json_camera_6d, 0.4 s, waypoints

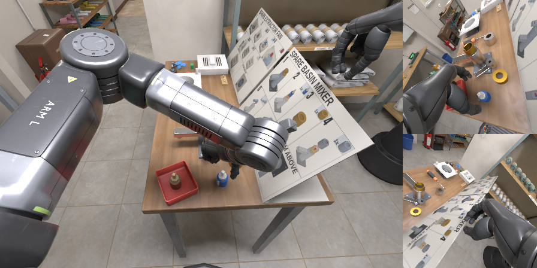R 306 -135 411, 1 68 74, -27 -71 65, 10, tips 15 34 124, 24 60 125, 6 59 125, -10 41 66, -22 39 59. L 59 79 531, 1 67 74, 54 62 -57, 77, tips 15 -1 124, 24 -93 126, 6 -93 125, -10 -40 66, -22 -39 59. Base. Head 13 46. Camera 548, -1 -67 -74
{"right": {"position": [0.306, -0.135, 0.411], "rotation": [-0.961, 0.209, -0.179, -0.275, -0.707, 0.652], "gripper": 0.010, "thumb": [0.015, 0.034, 0.124], "index": [0.024, 0.060, 0.125], "middle": [0.006, 0.059, 0.125], "ring": [-0.010, 0.041, 0.066], "little": [-0.022, 0.039, 0.059]}, "left": {"position": [0.059, 0.079, 0.531], "rotation": [0.842, -0.406, 0.356, 0.540, 0.619, -0.571], "gripper": 0.077, "thumb": [0.015, -0.001, 0.124], "index": [0.024, -0.093, 0.126], "middle": [0.006, -0.093, 0.125], "ring": [-0.010, -0.040, 0.066], "little": [-0.022, -0.039, 0.059]}, "base": [0.000, 0.000, 0.000], "head": [0.230, 0.800]}

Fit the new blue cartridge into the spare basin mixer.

{"right": {"position": [0.305, -0.136, 0.411], "rotation": [-0.961, 0.209, -0.179, -0.275, -0.707, 0.652], "gripper": 0.010, "thumb": [0.015, 0.035, 0.125], "index": [0.023, 0.059, 0.125], "middle": [0.006, 0.060, 0.125], "ring": [-0.010, 0.041, 0.066], "little": [-0.021, 0.039, 0.059]}, "left": {"position": [0.063, 0.090, 0.533], "rotation": [0.803, -0.446, 0.396, 0.596, 0.593, -0.541], "gripper": 0.077, "thumb": [0.015, -0.001, 0.125], "index": [0.024, -0.093, 0.126], "middle": [0.006, -0.092, 0.125], "ring": [-0.010, -0.040, 0.066], "little": [-0.021, -0.038, 0.059]}, "base": [0.000, 0.000, 0.000], "head": [0.229, 0.800]}
